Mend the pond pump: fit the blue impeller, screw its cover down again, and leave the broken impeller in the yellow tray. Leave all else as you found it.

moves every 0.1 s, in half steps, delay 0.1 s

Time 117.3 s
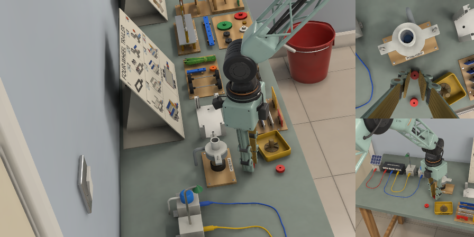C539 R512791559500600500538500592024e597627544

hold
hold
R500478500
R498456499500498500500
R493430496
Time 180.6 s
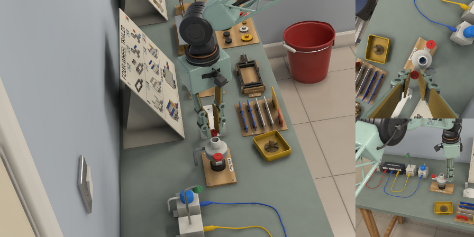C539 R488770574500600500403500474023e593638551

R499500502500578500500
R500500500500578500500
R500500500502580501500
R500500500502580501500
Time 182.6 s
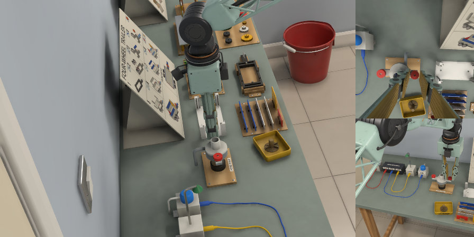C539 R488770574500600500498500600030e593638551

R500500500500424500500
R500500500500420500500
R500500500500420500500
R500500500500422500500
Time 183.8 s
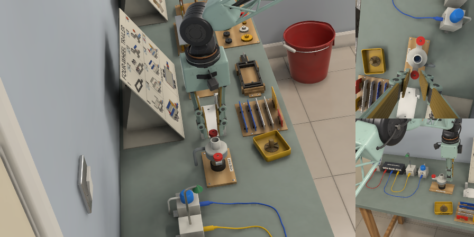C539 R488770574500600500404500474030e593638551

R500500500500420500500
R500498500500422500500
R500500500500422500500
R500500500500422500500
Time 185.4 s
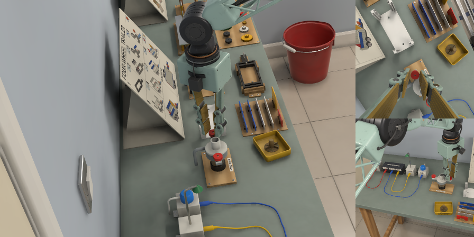C539 R488770574500600500595500469030e593637551

R500500500500422500500
R500500500500422500500
R500500500500422500500
R500500500500420500500
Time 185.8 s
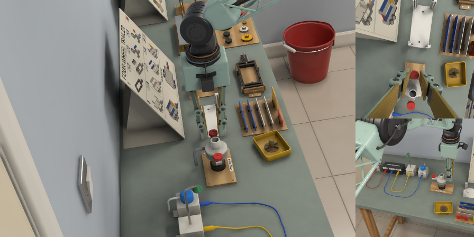C539 R488770574500600500596500529030e593638551

R500500500500420500500
R500500500500422500500
R500500500500422500500
R500500500500426500500
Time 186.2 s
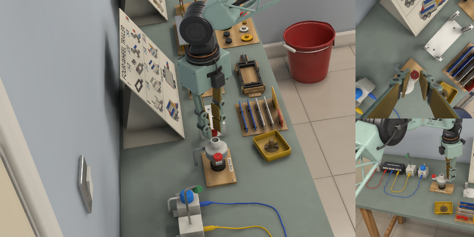C539 R488770574500600500567500575030e593638551

R500500500500456500500
R500502500500486500500
hold
R500498500500502500471
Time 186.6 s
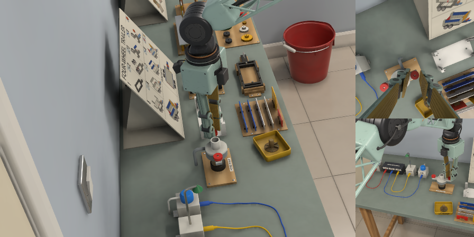C539 R488770574500600500543500590030e593638551

hold
R500500500
hold
R500502500500506500500
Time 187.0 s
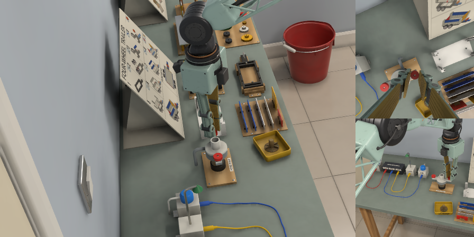C539 R488770574500600500544500590024e593638551

R500502500500534500500
R500502500500564500500
R500502500500578500500
R500502500500580500500
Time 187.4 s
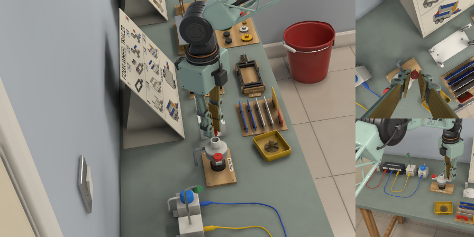C539 R488770574500600500571500570024e593638551

R500502500500578500500
R500502500500578500500
R500502500500580500500
R500502500500580500500
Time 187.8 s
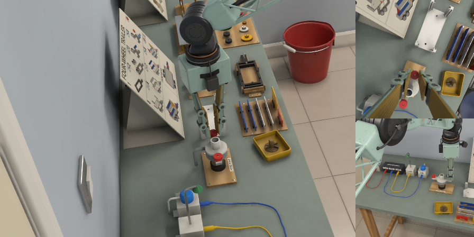C539 R488770574500600500599500516024e593638551

R500502500500578500500
R500502500500578500500
R498502499500578500500
R498502499500578500500
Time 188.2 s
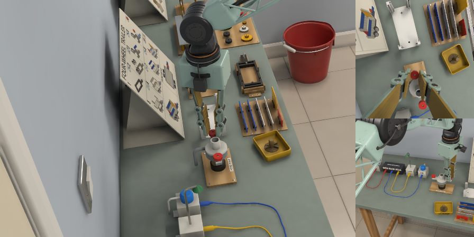C539 R488770574500600500586500449024e593638551

R498502499500580500500
R500502500500580500500
R498502499500578500500
R498502499500578500500
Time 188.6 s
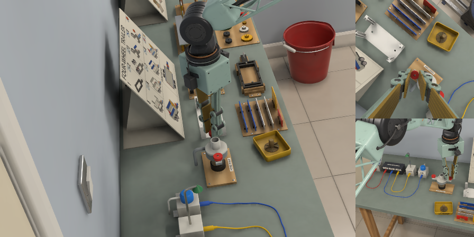C539 R488770574500600500540500409024e593638551

R497502501500580500500
R499502502500580500500
R499502502499578502500
R497502501499578502500
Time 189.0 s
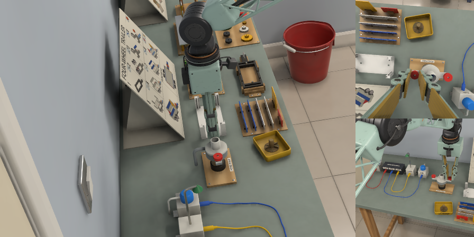C539 R488770574500600500480500402024e593638551

R497502501500580500500
R497502501500578500500
R499502502502578501500
R499502502502580501500
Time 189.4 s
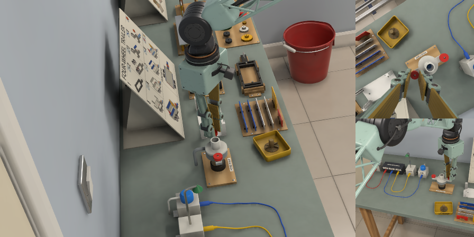C539 R488770574500600500427500432024e593638551

R499502502500580500500
R499502502500578500500
R499502502500578500500
R499502502500578500500
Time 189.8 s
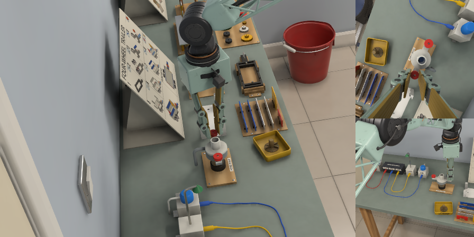C539 R488770574500600500402500479024e593638551

R499502502500580500500
R499502502502580501500
R499502502502578501500
R499502502500578500500
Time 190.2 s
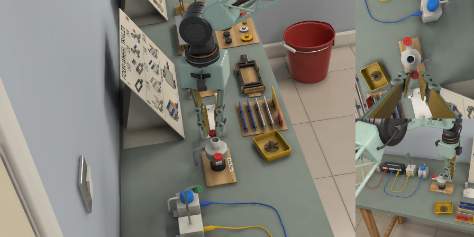C539 R488770574500600500408500540024e593638551

R499502502499580502500
R501502503500580500500
R502502501500578500500
R500502500500578500500
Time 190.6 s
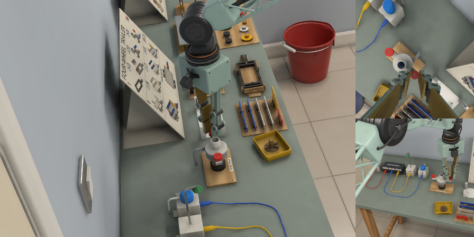C539 R488770574500600500455500589024e593638551

R500502500500580500500
R500502500500568500500
R502502501500538500500
hold
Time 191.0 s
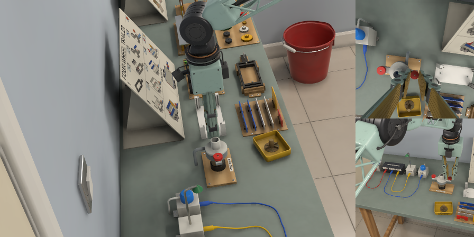C539 R488770574500600500502500600024e593638551

hold
R500502500501498498510
R500502500501498498505
hold
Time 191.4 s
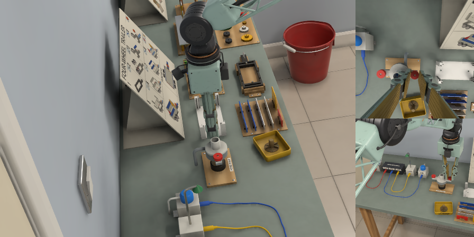C539 R488770574500600500502500600024e593638551

hold
hold
R500500500500476500500
R500500500500442500500
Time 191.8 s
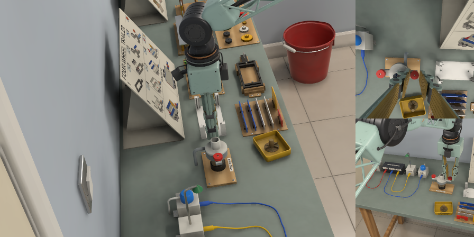C539 R488771574500600500499500600029e593638551

R500500500500424500500
R500498500500420500500
R500500500500420500500
R500500500500420500500
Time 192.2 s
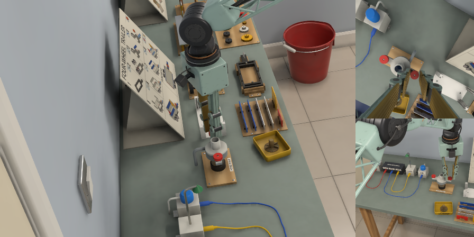C539 R488770574500600500445500583029e593638551

R500500500500422500500
R500500500500422500500
R500500500500422500500
R500500500500420500500
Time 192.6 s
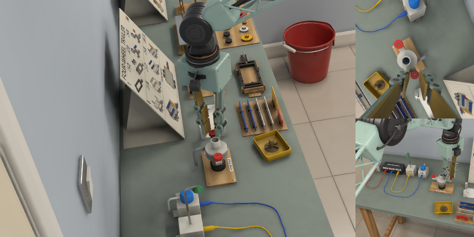C539 R488771574500600500404500528029e593638551

R500498500500420500500
R500500500500422500500
R500500500500422500500
R499500502500422500500
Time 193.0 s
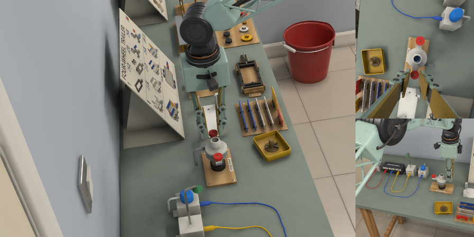C539 R488771574500600500403500475029e593637551

R499500502500422500500
R500500500500422500500
R501500498500420500500
R500498500500420500500
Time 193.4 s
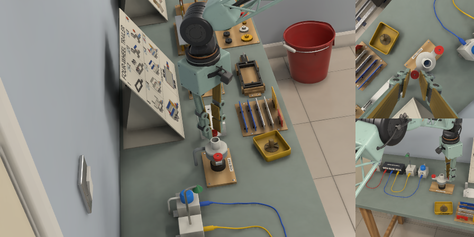C539 R488771574500600500436500423029e593637551

R500500500500422500500
R500500500500422500500
R500500500500420500500
R500500500500422500500
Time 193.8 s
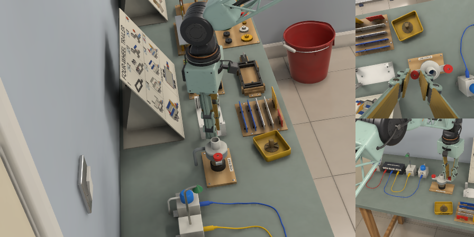C539 R488770574500600500492500400029e593637551

R500500500500422500500
R500500500500422500500
R500500500500422500500
R500500500500420500500
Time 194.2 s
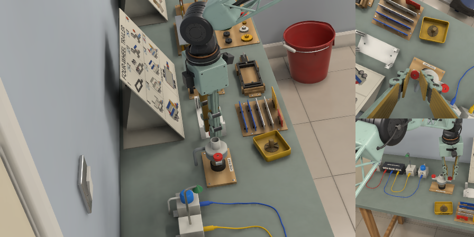C539 R488770574500600500558500418029e593638551

R500500500500420500500
R500500500502422501500
R500500500502422501500
R500500500500422500500
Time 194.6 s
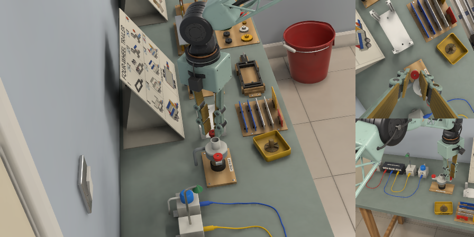C539 R488771574500600500592500460029e593637551

R499500502500422500500
R500500500500420500500
R501498498500420500500
R500500500500422500500
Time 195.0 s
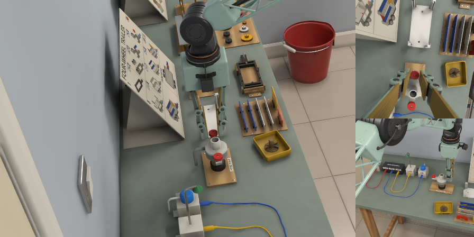C539 R488770574500600500596500529029e593637551

R500500500500422500500
R500500500500422500500
R500500500500420500500
R500500500500424500500
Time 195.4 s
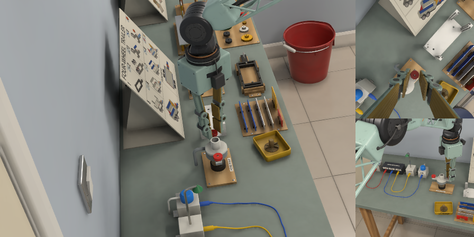C539 R488770574500600500568500574029e593638551

R500500500500454500500
R500500500500484500500
hold
R500500500500502500471
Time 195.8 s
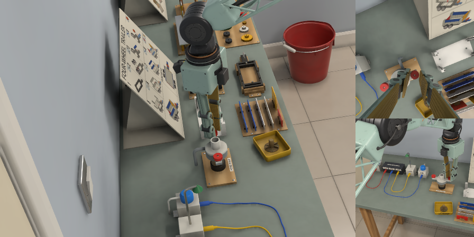C539 R488770574500600500543500590029e593638551

hold
hold
hold
R500500500500504500500
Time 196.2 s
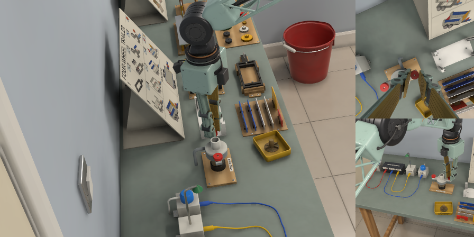C539 R488770574500600500544500590024e593638551

R500500500500530500500
R500500500500562500500
R500500500500578500500
R500500500500580500500
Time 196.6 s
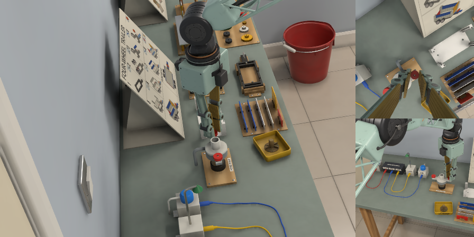C539 R488770574500600500576500566024e593638551

R500500500500578500500
R500500500500578500500
R500500500500580500500
R500500500500580500500
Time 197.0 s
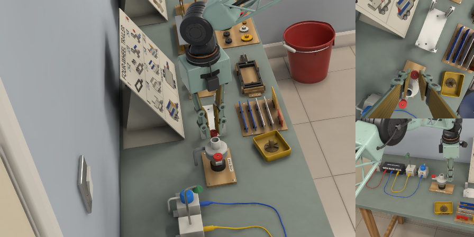C539 R488770574500600500598500517024e593637551

R500500500500578500500
R500500500500578500500
R500500500500578500500
R500502500500578500500
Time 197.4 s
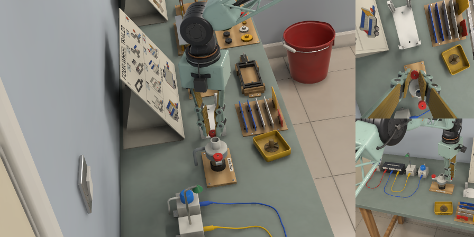C539 R488770574500600500590500457024e593637551

R500502500500580500500
R500502500500580500500
R500502500500578500500
R500502500500578500500
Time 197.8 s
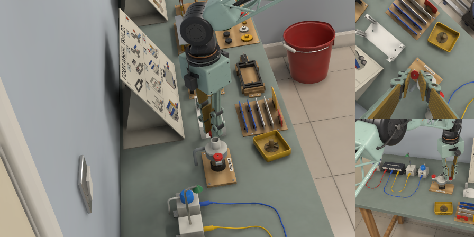C539 R488770574500600500542500409024e593637551

R500502500500578500500
R500502500500580500500
R499502502500580500500
R499502502500578500500
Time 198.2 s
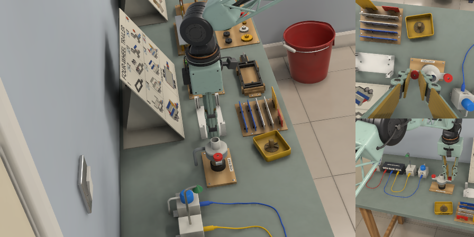C539 R488770574500600500489500401024e593638551

R499502502500578500500
R500502500500580500500
R500502500500580500500
R499502502500578500500
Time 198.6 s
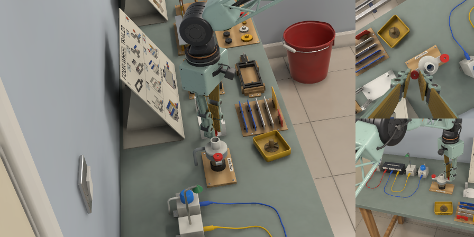C539 R488770574500600500433500426024e593638551

R499502502500578500500
R499502502500580500500
R499502502500580500500
R499502502500578500500
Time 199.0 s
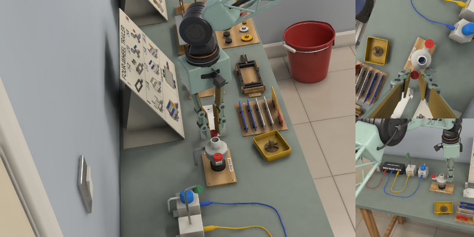C539 R488770574500600500401500486024e593638551

R500502500500578500500
R500502500502580501500
R499502502500580500500
R499502502500578500500
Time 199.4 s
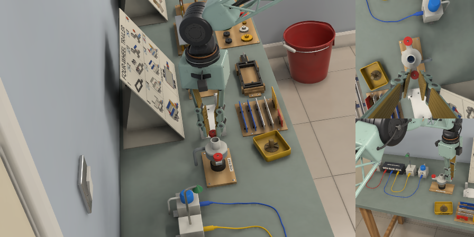C539 R488770574500600500411500546024e593638551

R499502502500578500500
R500502500500578500500
R500502500502580501500
R500502500500580500500
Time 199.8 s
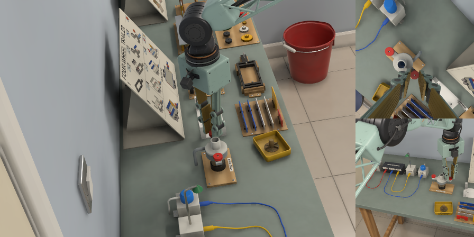C539 R488771574500600500454500589024e593638551

R500502500500578500500
R500502500502570501500
R500502500500542500500
hold
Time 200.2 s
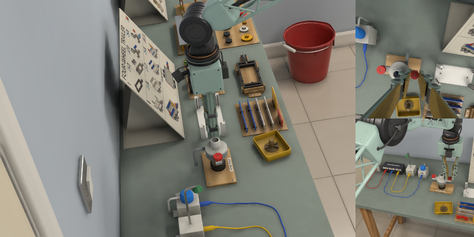C539 R488771574500600500501500600024e593638551

hold
R500502500500500500510
R500502500500500500505
hold
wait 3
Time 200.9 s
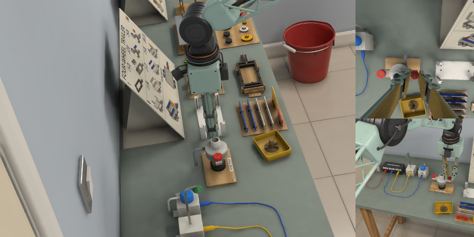C539 R488771574500600500502500600024e593638551

hold
R500498500502478501500
R500498500500446500500
R500500500500426500500
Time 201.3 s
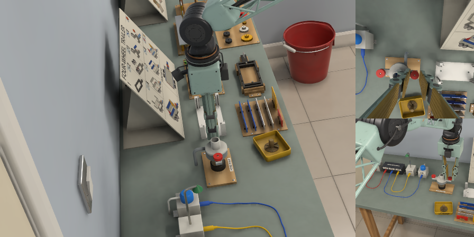C539 R488771574500600500489500599029e593638551

R499500502500422500500
R500500500500422500500
R500500500500422500500
R500500500500422500500
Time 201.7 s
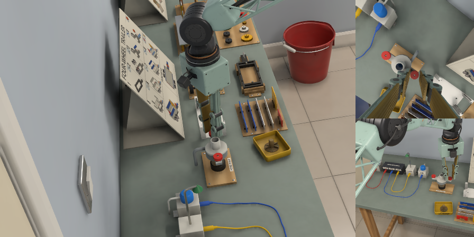C539 R488771574500600500435500576029e593638551

R500498500500422500500
R500500500500422500500
R500500500500422500500
R500500500500422500500
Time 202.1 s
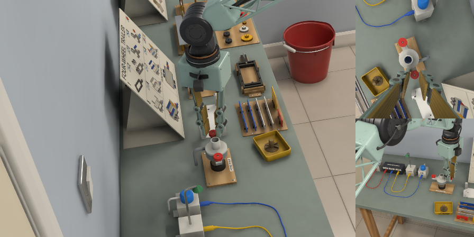C539 R488771574500600500401500517029e593638551

R500500500500422500500
R500500500500424500500
R500500500500424500500
R500500500500422500500
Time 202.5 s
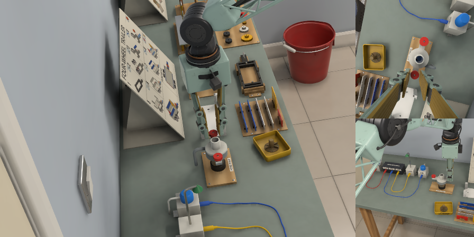C539 R488771574500600500406500465029e593638551

R500500500500422500500
R500500500500422500500
R500498500500422500500
R500500500500424500500
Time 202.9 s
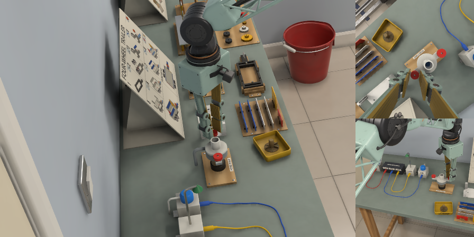C539 R488771574500600500451500413029e593638551

R500500500500424500500
R500500500500422500500
R500500500500422500500
R500500500500422500500
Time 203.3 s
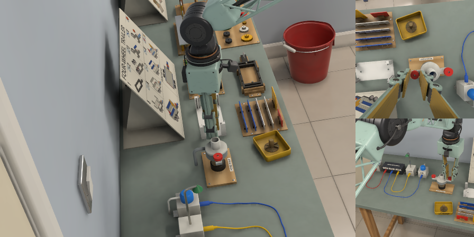C539 R488771574500600500501500400029e593638551

R500500500500422500500
R500500500500422500500
R500500500500424500500
R500500500502422501500
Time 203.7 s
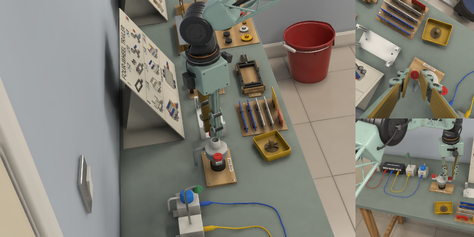C539 R488771574500600500558500419029e593638551

R500500500502422501500
R500500500500428500500
R499500502500456500500
R500500500
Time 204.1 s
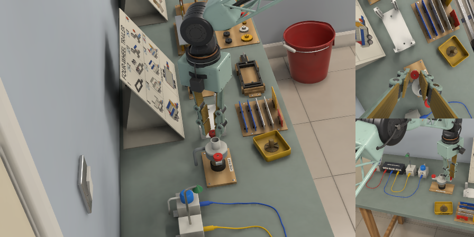C539 R488771574500600500593500464029e593638551

R500498500500500500500
R500500500500502500471
hold
hold
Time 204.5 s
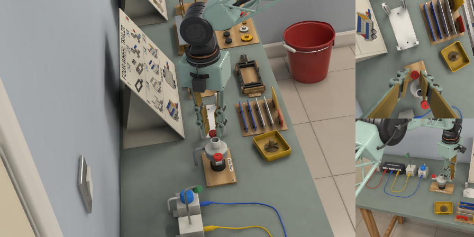C539 R488771574500600500593500464025e593637551

hold
R498500499500506500500
R498500499500534500500
R500500500500564500500
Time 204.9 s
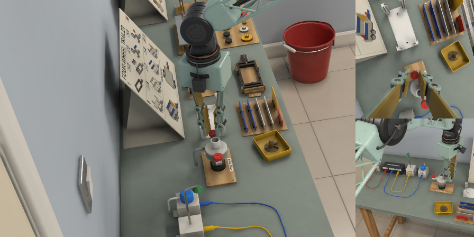C539 R488771574500600500588500453024e593637551

R500500500500576500500
R498500499500578500500
R498500499500578500500
R498500499500576500500
